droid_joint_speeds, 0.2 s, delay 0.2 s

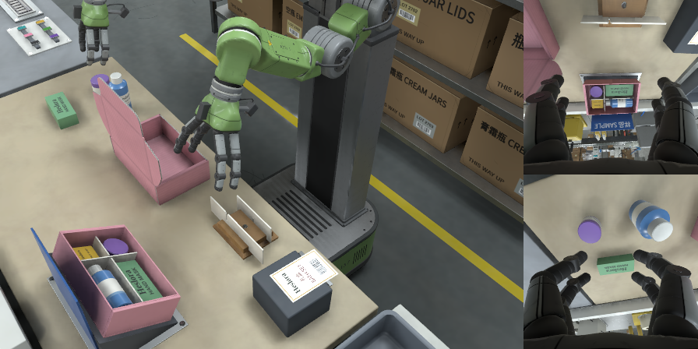R joints 22 -21 83 50 47 -122 -56, 517 -353 156, 26 -1 -97, 22 97 4, 64, tips 18 -40 147, 18 40 146, -18 40 146, -18 -40 146. L joints 9 -21 80 65 43 -123 -57, 560 270 223, 42 6 -90, 0 100 7, 126, tips 18 74 147, 18 -74 147, -18 -74 147, -18 74 147. Torso joints 733. Base. Camera 961 962 977, -44 -56 -70, -78 62 0

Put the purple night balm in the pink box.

[0.10, 0.13, -0.27, -0.06, -0.10, 0.13, -0.40, 0.49, 0.000, 0.000, 0.000, 0.000, 0.000, 0.000, 0.000, 0.000, 0.000, 0.000, 0.000, 0.000, 0.00, 0.00, 0.00, 0.00, 0.00, 0.00, 0.00, 0.00, 0.000, 0.000, 0.000, 0.000, 0.000, 0.000, 0.000, 0.000, 0.000, 0.000, 0.000, 0.000, 0.001, 0.000, 0.000, 0.00]
